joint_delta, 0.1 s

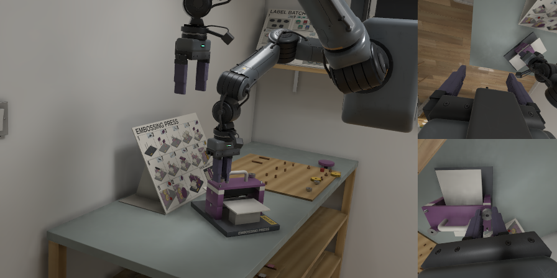R joints 96 -10 -117 80 -64 10 -152, 428 95 1006, 0 0 -100, 44 90 0, 22. L joints -23 139 33 114 -69 40 146, 432 315 1300, 0 0 -100, 0 -100 0, 94. Torso joints 629. Base. Camera -181 1391 1459, 44 -87 -23, -88 -47 8

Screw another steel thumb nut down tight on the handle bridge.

R499501499501501498501478 B500500500
